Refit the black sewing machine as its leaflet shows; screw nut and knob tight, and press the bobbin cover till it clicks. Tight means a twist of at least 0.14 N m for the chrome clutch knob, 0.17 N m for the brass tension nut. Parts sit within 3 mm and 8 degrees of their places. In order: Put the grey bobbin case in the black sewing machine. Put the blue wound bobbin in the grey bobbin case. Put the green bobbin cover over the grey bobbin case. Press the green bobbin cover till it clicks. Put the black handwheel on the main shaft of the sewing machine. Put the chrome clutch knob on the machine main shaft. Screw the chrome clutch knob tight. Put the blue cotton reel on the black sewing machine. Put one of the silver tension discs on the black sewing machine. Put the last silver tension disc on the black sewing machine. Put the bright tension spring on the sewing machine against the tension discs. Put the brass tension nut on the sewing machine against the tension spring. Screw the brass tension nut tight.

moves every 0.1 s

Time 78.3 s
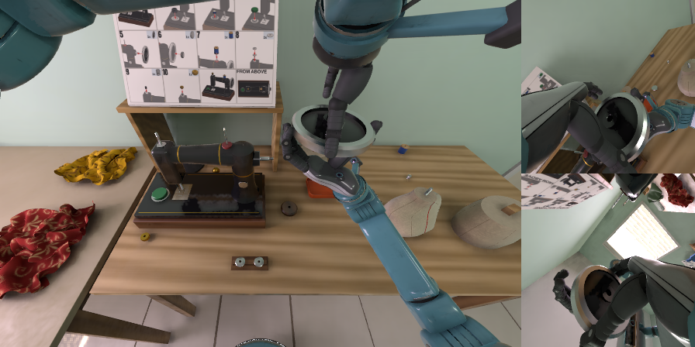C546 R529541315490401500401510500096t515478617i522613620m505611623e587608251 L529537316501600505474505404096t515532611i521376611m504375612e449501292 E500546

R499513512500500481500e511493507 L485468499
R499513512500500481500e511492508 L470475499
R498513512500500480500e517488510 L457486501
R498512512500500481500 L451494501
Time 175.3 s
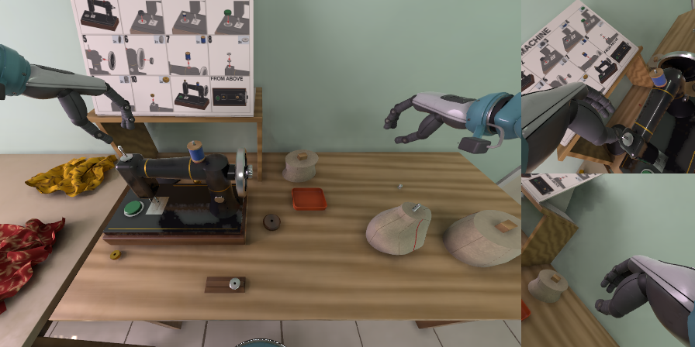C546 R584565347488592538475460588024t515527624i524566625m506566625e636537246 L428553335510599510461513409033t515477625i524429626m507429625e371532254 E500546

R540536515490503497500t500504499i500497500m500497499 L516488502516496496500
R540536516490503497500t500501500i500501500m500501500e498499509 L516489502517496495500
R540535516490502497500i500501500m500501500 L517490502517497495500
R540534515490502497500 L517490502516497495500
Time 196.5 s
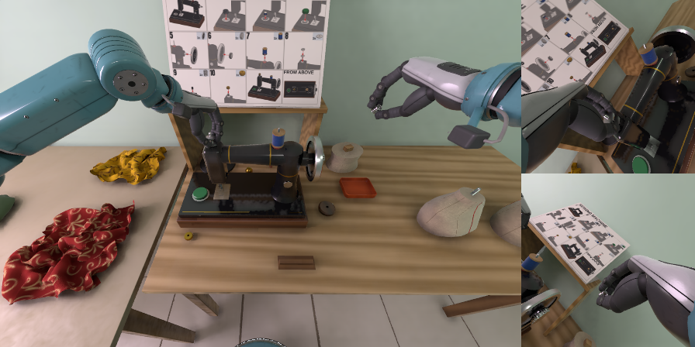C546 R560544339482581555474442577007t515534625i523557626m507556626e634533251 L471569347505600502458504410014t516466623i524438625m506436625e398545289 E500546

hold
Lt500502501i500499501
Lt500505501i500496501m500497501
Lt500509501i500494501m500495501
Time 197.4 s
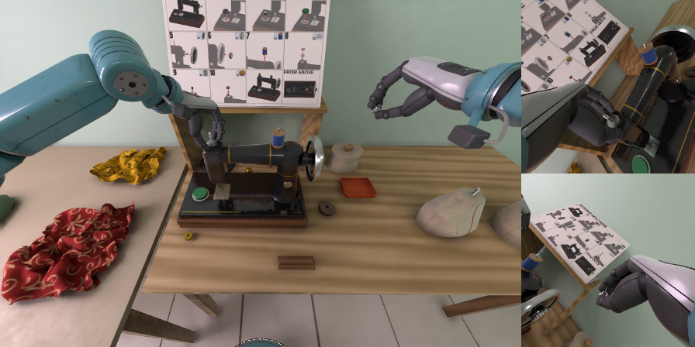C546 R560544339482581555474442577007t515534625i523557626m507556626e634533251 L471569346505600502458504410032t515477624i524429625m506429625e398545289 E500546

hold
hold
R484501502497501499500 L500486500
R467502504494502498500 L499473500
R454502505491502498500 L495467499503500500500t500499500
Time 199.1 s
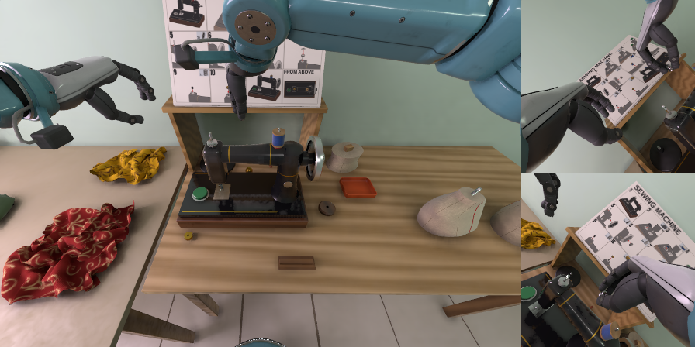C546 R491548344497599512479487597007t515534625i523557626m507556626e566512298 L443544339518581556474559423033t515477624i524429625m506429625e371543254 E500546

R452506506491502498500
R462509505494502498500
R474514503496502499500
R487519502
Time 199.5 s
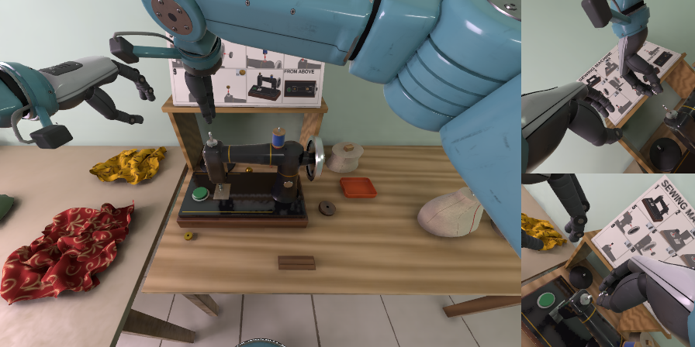C546 R472552346501600499482501598007t515534625i523557626m507556626e545514297 L443544339518581556475559423033t515477624i524429625m506429625e371543254 E500546

R496522501
R500515501
hold
hold
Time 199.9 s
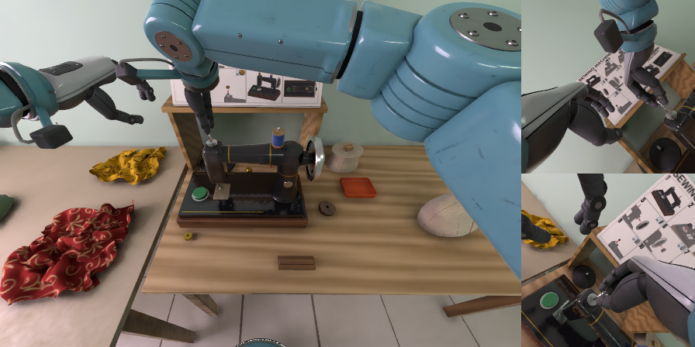C546 R471558346500600499483501598007t515534625i523557626m507556626e545517298 L443544339518581556474559423033t515477624i524429625m506429625e371543254 E500546

hold
R501502502
R501504503
R501506502
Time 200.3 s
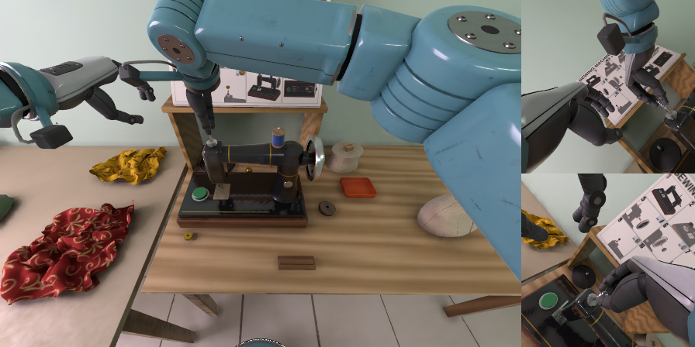C546 R471559347500600499483501598007t515534625i523557626m507556626e545518298 L443544339518581556474559423033t515477624i524429625m506429625e371543254 E500546

R500506501
R500508500
R500510500
R500513500
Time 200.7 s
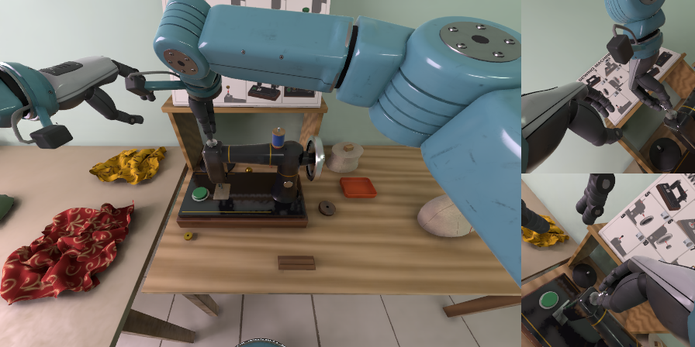C546 R472563347500600499483501599007t515534625i523557626m507556626e545519299 L443544339518581556474559423033t515477624i524429625m506429625e371543254 E500546

R500514500
R500509499
hold
R500500500
hold
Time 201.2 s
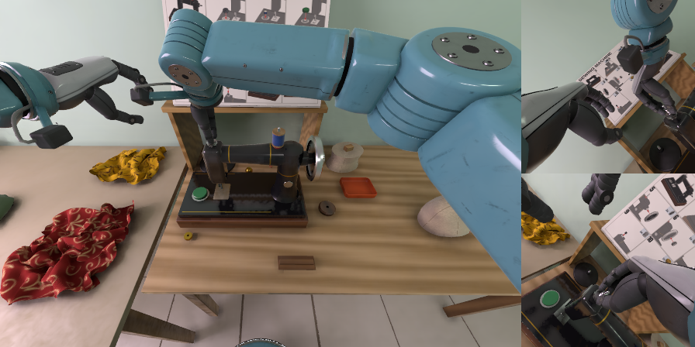C546 R472566347500600499483501598007t515534625i523557626m507556626e546521299 L443544339518581556474559423033t515477624i524429625m506429625e371543254 E500546

hold
Rt500501500m500500499
Rt500499500m500499500
Ri500501500m500501500
Rt500498500i500502500m500502500
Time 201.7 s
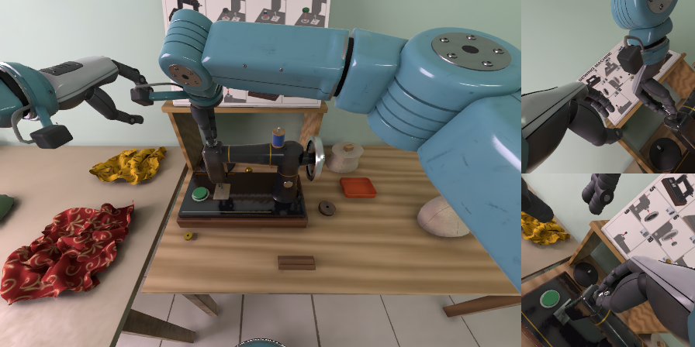C546 R471566347500600499483501598008t515533625i523557626m507556626e546521299 L443544339518581556474559423033t515477624i524429625m506429625e371543254 E500546

Rt500498500i500503500m500503500
Rt500497500i500505500m500505500
Rt500496500i500507500m500507500
hold
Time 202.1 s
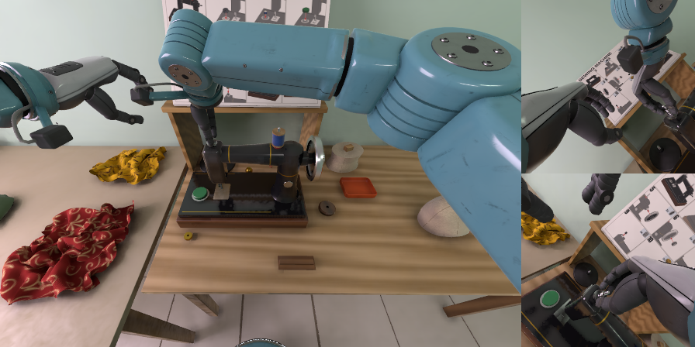C546 R471566347500600499483501598017t515530625i523562626m507562625e546521299 L443544339518581556474559423033t515477624i524429625m506429625e371543254 E500546

hold
hold
hold
Rt500500499
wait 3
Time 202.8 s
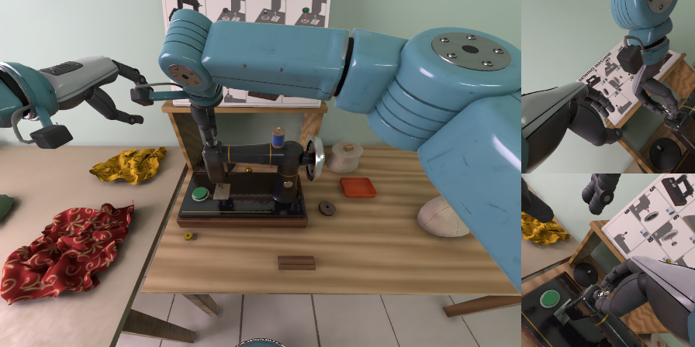C546 R471566347500600499483501598022t515528624i523565626m507565625e546521299 L443544339518581556474559423033t515477624i524429625m506429625e371543254 E500546

R500487500e499491497 L501511496498507503500t500501500i500499500m500499500
R502474500e499486496 L501521493496514506500
R509471498502499500500e509483497 L500526490496517507500
R520477498504499501500 L501526491496517507500
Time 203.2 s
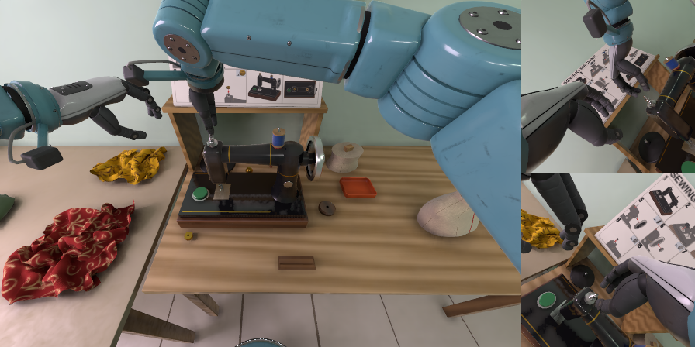C546 R474558347500600501482499598022t515528624i523565626m507565625e547517299 L444553335521585548456552427035t515478624i524428625m506428625e370543250 E500546

R535483497506499502500 L502526491495517507500
R547490495508498502500 L502526491495517507500
R552493494510497502500 L502526491495517507500
R553493493510497503500e563497492 L502526491496517507500
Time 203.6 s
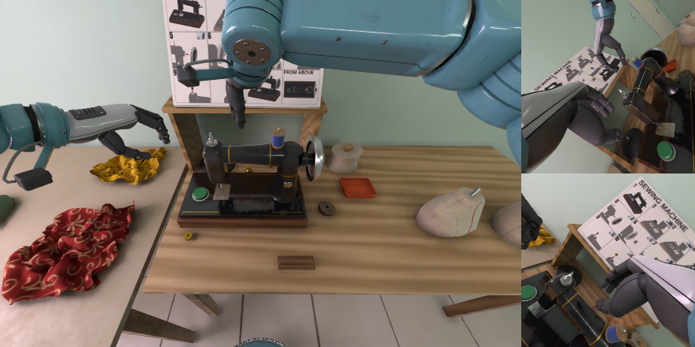C546 R493553345496599515479485597022t515528624i523565626m507565625e569514299 L445564331523590537434542437035t515478624i524428625m506428625e369543247 E500546

R554493493510498503500e561499487 L502526491496517508500
R554494493510498502500e558502483 L502526491496517508500
R553494494509498502500e557506479 L502526491495517507500
R553493494509498502500e556508474 L502526491495517507500
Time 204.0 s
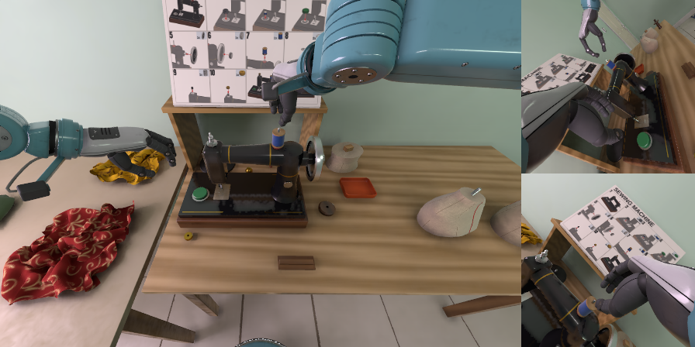C546 R515550343492595529477470593022t515528624i523565626m507565625e594515292 L445575327521594525417531454035t515478624i524428625m506428625e369545250 E500546

R553494494510498502500 L502527491495517507500
R553494494510498502500 L502526491496517507500
R553494493510498502500 L502526491496517507500
R553494493510498503500 L502525491496517508500
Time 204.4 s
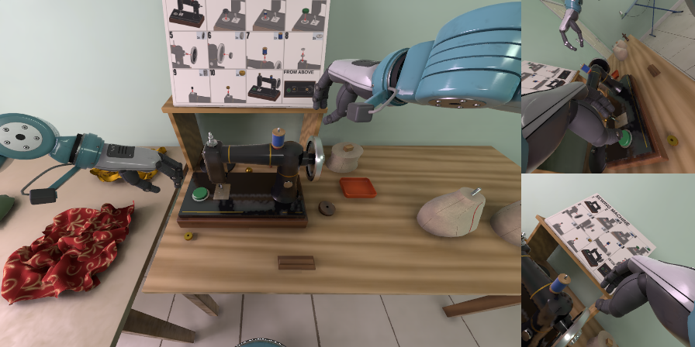C546 R535547341488590541476457587022t515528624i523565626m507565625e617522277 L446585323517597516406521472035t515478624i524428625m506428625e372549255 E500546

R553494494510498503500e542520449 L502526491495517508500
R552495495509498502500 L503527490495516507500
R546495495508498502500 L503526491496516507500
R537496496507498502500 L502525492496517508500
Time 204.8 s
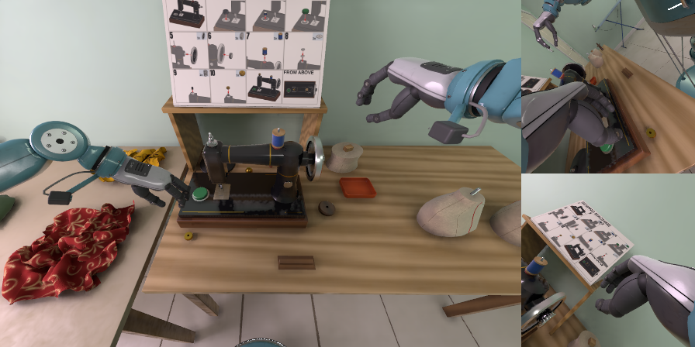C546 R556545339483583553475445580022t515528624i523565626m507565625e632531256 L447596319510599507401510494035t515478624i524428625m506428625e375554261 E500546

R521498498 L502525493496517508500e511506519
L502525494496516507500
R501500501 L501529494497511505500
R500500500 L501535494498506503500
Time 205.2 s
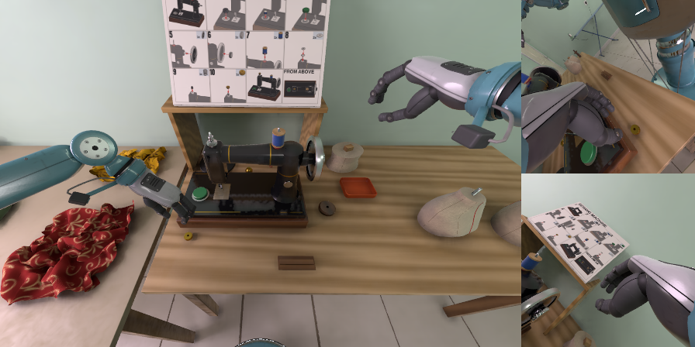C546 R561544338482581555475442577022t515528624i523565626m507565625e634533250 L447609315500600500401500517035t515478624i524428625m506428625e379557267 E500546

L501538495
L500535498
L500522500
hold
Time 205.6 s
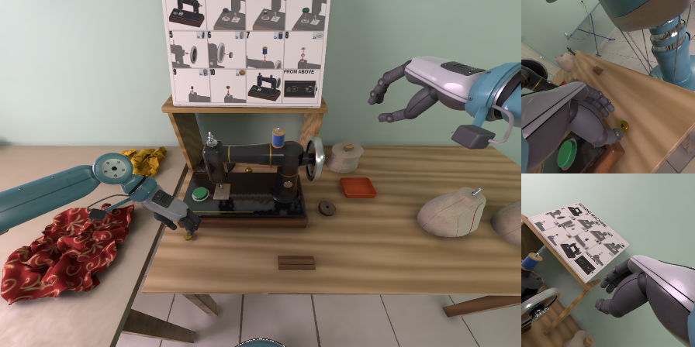C546 R561544338482581555475442577022t515528624i523565626m507565625e634533250 L447620314500600499402500518035t515478624i524428625m506428625e381562267 E500546

hold
hold
hold
L501509501
L502518502
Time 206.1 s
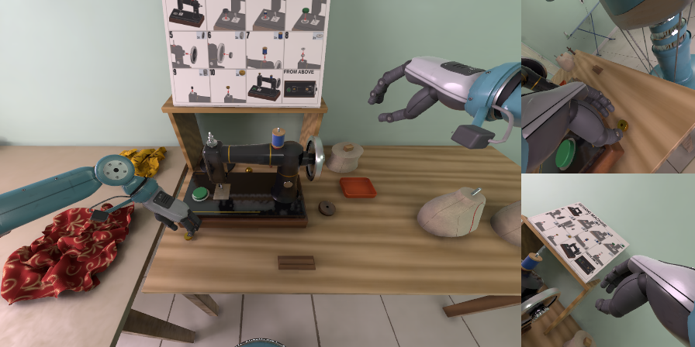C546 R561544338482581555475442577022t515528624i523565626m507565625e634533250 L447621315500600500402500518035t515478624i524428625m506428625e381562268 E500546

L502520502
L501517501
L500516500
L500515499
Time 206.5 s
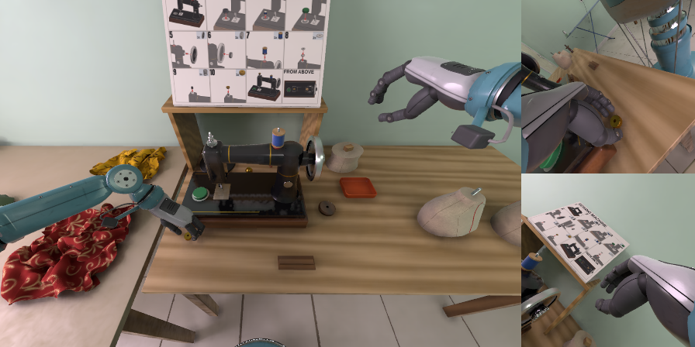C546 R561544338482581555475442577022t515528624i523565626m507565625e634533250 L448630315500600500402500518035t515478624i524428625m506428625e383566268 E500546

L500509500
hold
L500500500
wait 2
Lt500496500i500505500m500505500
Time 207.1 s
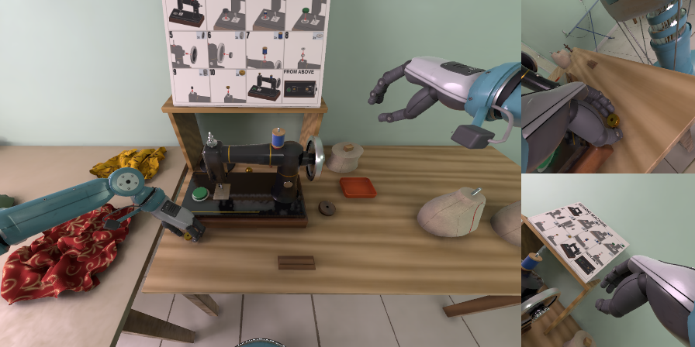C546 R561544338482581555475442577022t515528624i523565626m507565625e634533250 L448632315500600500402500518035t515478624i524428625m506428625e383567268 E500546

hold
Lt500496500i500505500m500505500
Lt500496500i500505500m500505500
Li500505500m500504500
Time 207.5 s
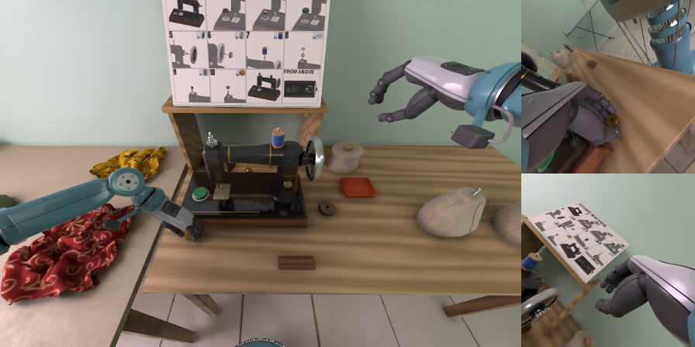C546 R561544338482581555475442577022t515528624i523565626m507565625e634533250 L448632315500600500402500518023t515473624i524435626m506435625e383567268 E500546

Lt500497500m500503500
Lt500501500i500501500m500501500
Lt500496499i499503499m500502499
Lt500494499
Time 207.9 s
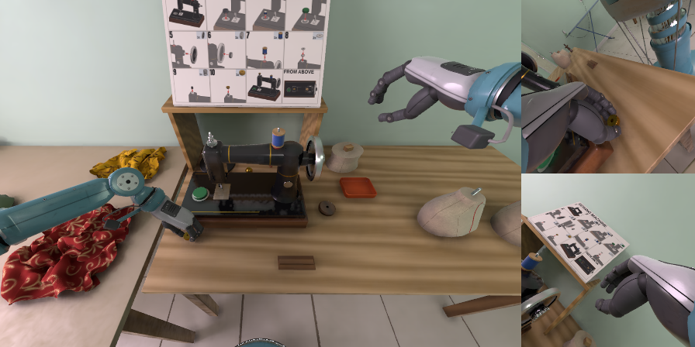C546 R561544338482581555475442577022t515528624i523565626m507565625e634533250 L448632315500600500402500518020t515472624i524437625m506437625e383567268 E500546

Lt500495499
Lt500495499
Lt501494498i500504499m500502499
Lt501493498m500503499
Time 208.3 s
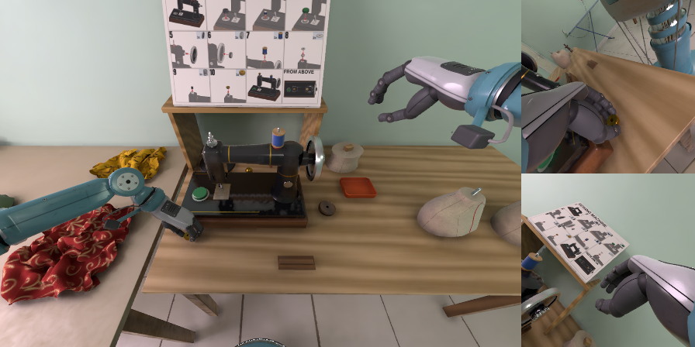C546 R561544338482581555475442577022t515528624i523565626m507565625e634533250 L448632315500600500402500518019t515471624i524437625m506437625e383567268 E500546

Lt501492498i499505499m500504499
hold
L500498500
L500486500
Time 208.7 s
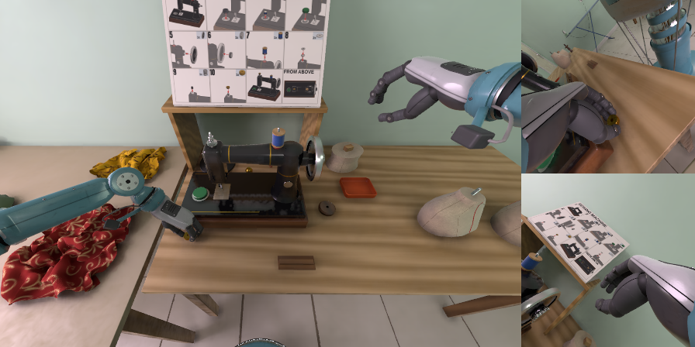C546 R561544338482581555475442577022t515528624i523565626m507565625e634533250 L448631315500600500402500518018t516471624i524437626m507438625e383567268 E500546

L500473500e495486501
L501466501500499500500
L501467500500497500500
L502474500500491500500t500493499
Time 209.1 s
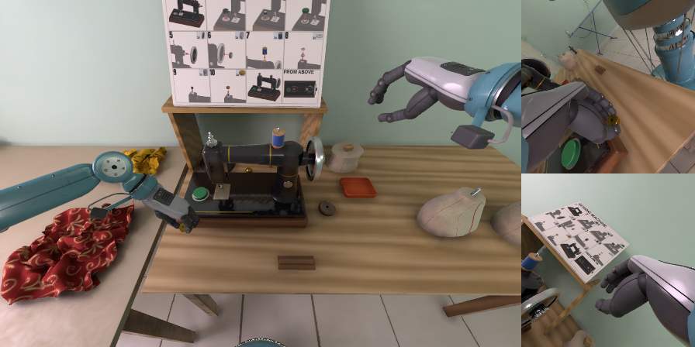C546 R561544338482581555475442577022t515528624i523565626m507565625e634533250 L448618315500600500401500514018t516471624i524437626m507438625e381561268 E500546

L501480500499484500500t500494499
L501483501500481500500i500504499m500503499
L502483501500480500500
L502484501500480500500
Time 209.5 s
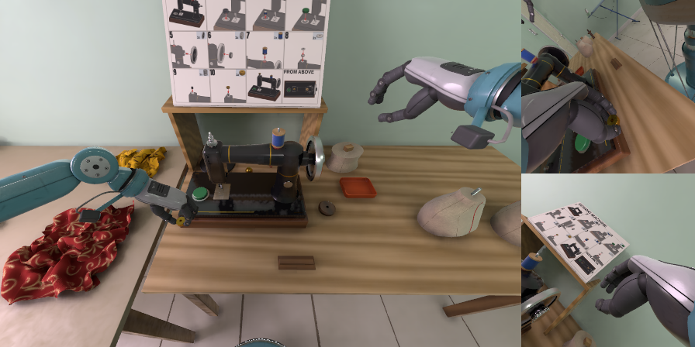C546 R561544338482581555475442577022t515528624i523565626m507565625e634533250 L449610315499600499401499487018t515471624i524438626m507438625e377557264 E500546

L502484501500481500500
L502484500500481499500i499503499m500502499
L502483500500480499500t500494499
L502483501500480500500t500495499
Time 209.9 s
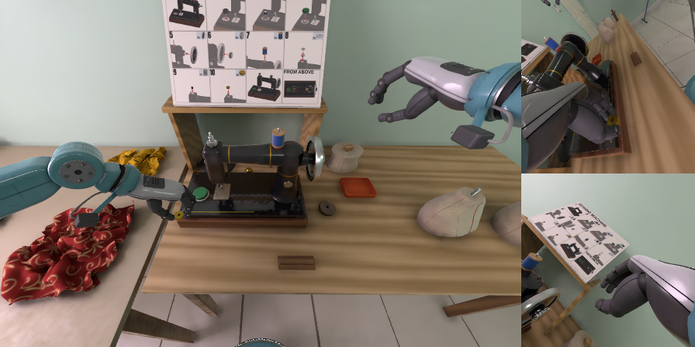C546 R561544338482581555475442577022t515528624i523565626m507565625e634533250 L450604316500600500407500463018t515471624i524437625m507438625e375554260 E500546

L502484501500480500500
L502484501500481500500
L502483500500481500500
L503483501500480500500
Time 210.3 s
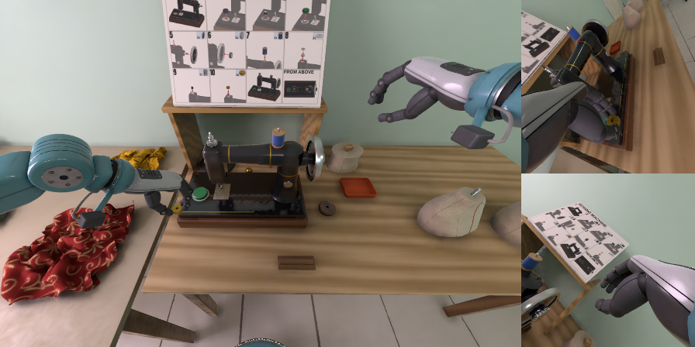C546 R561544338482581555475442577022t515528624i523565626m507565625e634533250 L451597316500600500424500436018t515471624i524438625m507438625e374552259 E500546

L503484502500480500500e501493504
L503484502500480500500
L503484502500480500500
R500500500 L503484502500480500500
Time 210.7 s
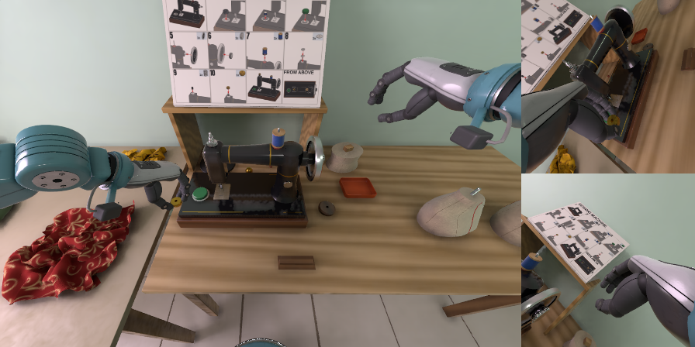C546 R561544338482581555475442577022t515528624i523565626m507565625e634533250 L452590317500600500445500416018t515471624i524438625m507438625e375550261 E500546

L503484503500481500500
L503484504500481500500
L504484504500480500500
L504484504500480500500
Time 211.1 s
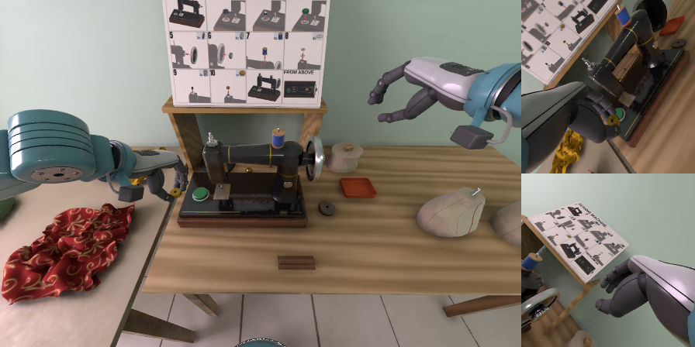C546 R561544338482581555475442577022t515528624i523565626m507565625e634533250 L453583319500600500471500404018t515471624i524438625m507438625e378549268 E500546

L504484504500480501500
L504485505500481501500
L504485505500481500500
L504485505500480500500e518490522
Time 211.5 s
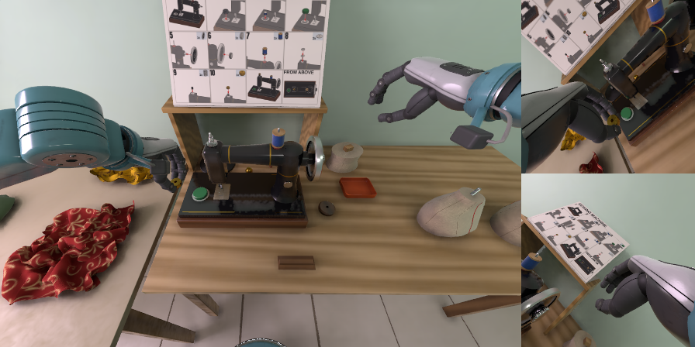C546 R561544338482581555475442577022t515528624i523565626m507565625e634533250 L455578320500600500496500400018t515471624i524438625m507438625e385547277 E500546

L504485505500480501500e520488523
L504485506500481501500e519482520
L504485507500481500500e519475517
L504485507500480500500e519470515
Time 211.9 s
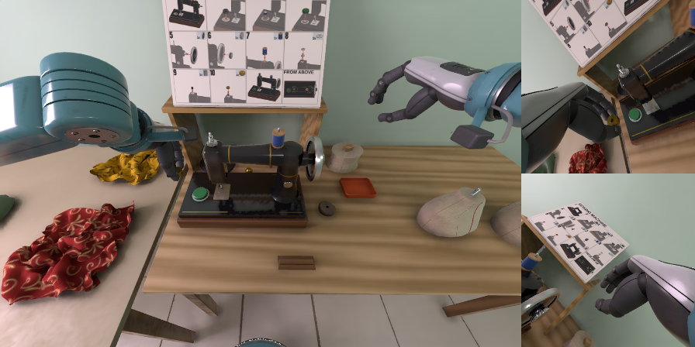C546 R561544338482581555475442577022t515528624i523565626m507565625e634533250 L456571323500600500528500404018t515471624i524438625m507438625e392540285 E500546

L505485506500480500500e519469513
L505485507500481500500e519468510
L505485508500481500500e520467508
L505485508500481501500e521468507
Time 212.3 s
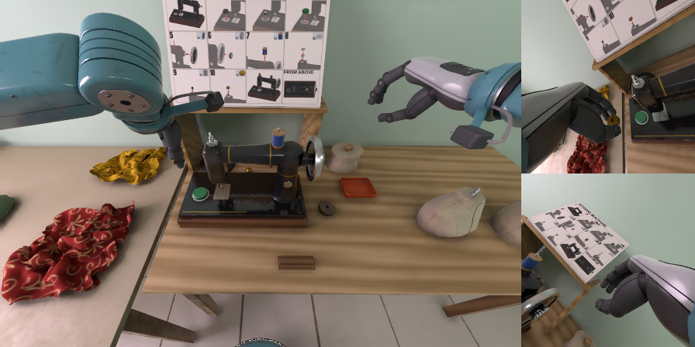C546 R561544338482581555475442577022t515528624i523565626m507565625e634533250 L458564326500600499554499416018t515471624i524438625m507438625e400527290 E500546

L505485508500481501500e523470506
L505485508500481500500e522470502
L505485508501480500500e521469500
L505486508501480500500e523470499
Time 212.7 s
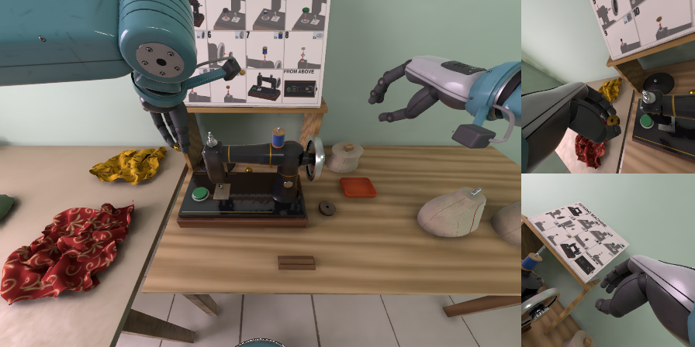C546 R561543338482581555475442577022t515528624i523565626m507565625e634533250 L460559329500600499573500432018t515471624i524438625m507438625e409514291 E500546

L505486508500481500500e524472498
L505487508500481500500e525474497
L505488508500481500500e527475496
L505489508501480500500e529477496
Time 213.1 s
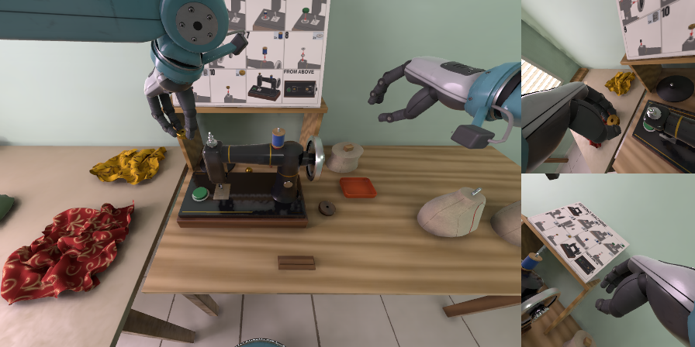C546 R561544338482582555475442578022t515528624i523565626m507565625e634533250 L462553333500600499591500459018t515471624i524438625m507438625e420502290 E500546

L505489508501480500500i500502499m499501500e529480496
L506490509500481501500e531483496
L507492510500481500500e534486497
L509493513500481500500t500493498i499504499m500503499e535494500
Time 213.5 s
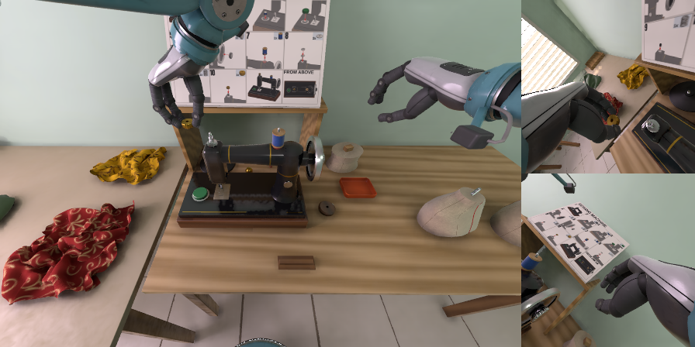C546 R561544338482581555475442577022t515528624i523565626m507565625e634533250 L465550336500600499599500483019t515471624i524437625m506437625e433495288 E500546

L510494516501481500500t500492498e535504506
L510499516500481500500m500504499e533513510
L510504515500481500500i500505499e534515509
L509507513500482501500e536515506
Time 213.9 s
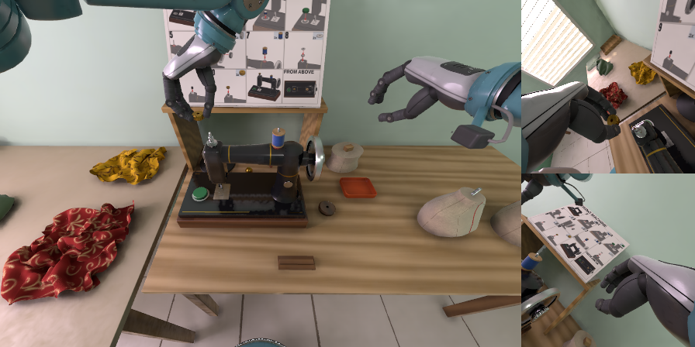C546 R561544338482582555475442578022t515528624i523565626m507565625e634533250 L469549343500600499599500511018t515470624i524437625m506438625e447499291 E500546

L508510511501485501500e532514504
L505517508501491500500t501494499i499503500m500503499
L503522505
L501516502t501495499m500502499
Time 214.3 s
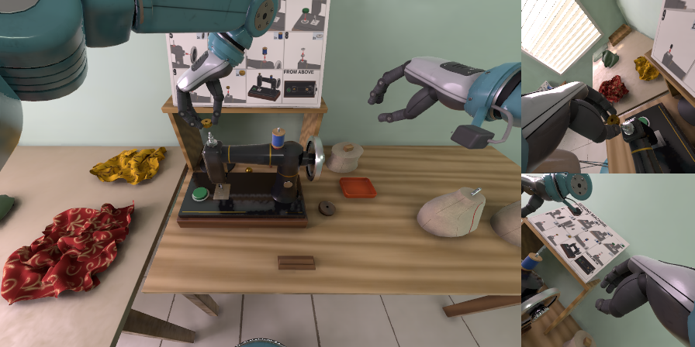C546 R561544338482582555475442577022t515528624i523565626m507565625e634533250 L471555346500600500597501526018t515471624i524437626m506438625e456505293 E500546

L500506500t500496499i499503499
Lt500497499i499502499m500501499
Lt500498499
Lm500501500
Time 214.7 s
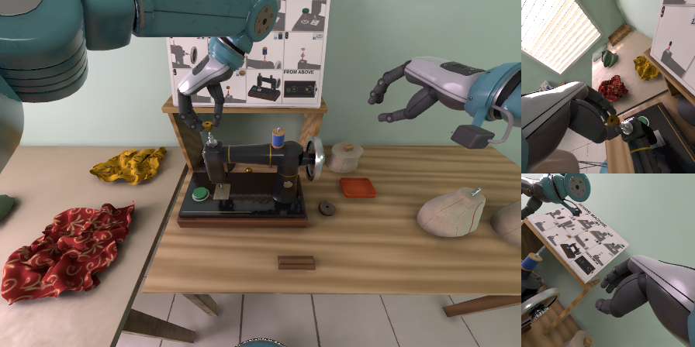C546 R561544338482581555475442577022t515528624i523565626m507565625e634533250 L471557346500600500597501525019t515471624i524437626m506437625e455505294 E500546

L500502501t500496499
L500506501t500493499i500503499m500503499e497506504
L500508502t500492499i500504499m500504499e495509505
L500507501e497507505
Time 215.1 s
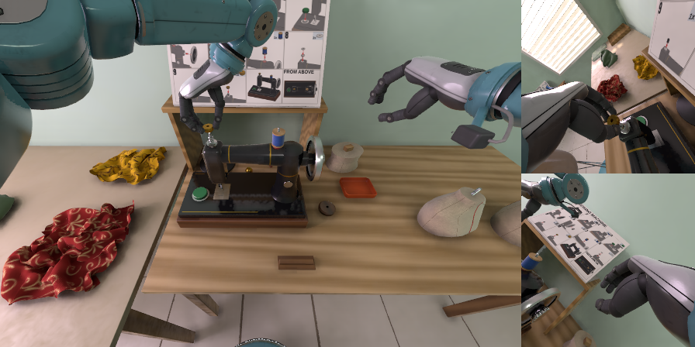C546 R561544338482581555475442577022t515528624i523565626m507565625e634533250 L471559347500600500597500525018t515471624i524438626m506438625e454507295 E500546

L500505500t500494498e498505504
L500505499t500495499i499503499m500502499e497504503
L500505500t500497499i499502499e497505503
L500505500m500501499
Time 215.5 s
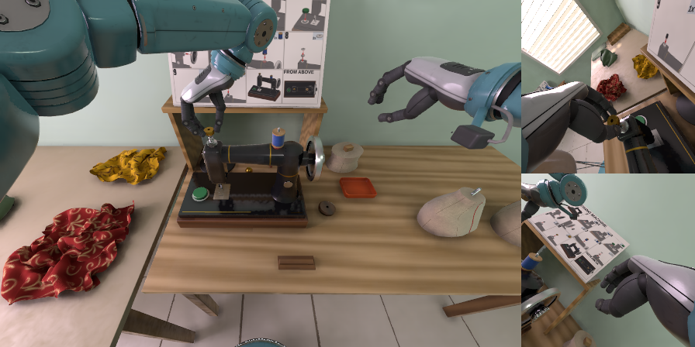C546 R561544338482582555475442578022t515528624i523565626m507565625e634533250 L471561347499600500597501525018t515471624i524438625m506438625e453509296 E500546

L500504500t500497500i500501500
Lt500496499
Lt501495499i500502500
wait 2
L499501500500523500500t501492498i499503499m500504499
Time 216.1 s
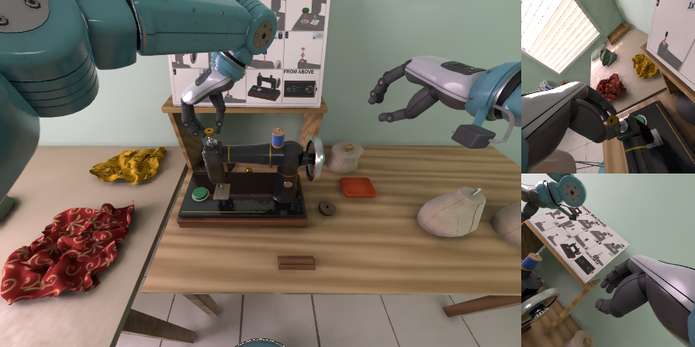C546 R561544338482581555475442577022t515528624i523565626m507565625e634533250 L471562347500600500597501525018t515471624i524438626m506438625e453510296 E500546

L499501501500546500500t501487496i499506498m500506498
L499500500499556499500t501483495i499508497m500508497e455479491
L499500500499556499500t501481494i499508497m500508497
L499499500500557500500t501479493i498509497m500509496
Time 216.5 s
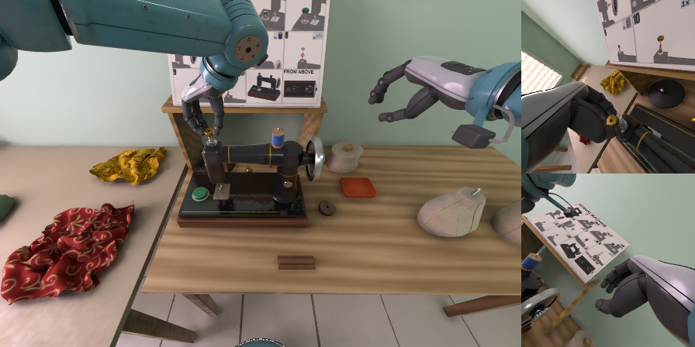C546 R561544338482581555475442577022t515528624i523565626m507565625e634533250 L471562347500600499589500455016t516471624i524440625m506439625e436502293 E500546

L499499500500557500500
L499499500500557499500
L499499500499557499500t501480493e446510486
L499500500499557499500
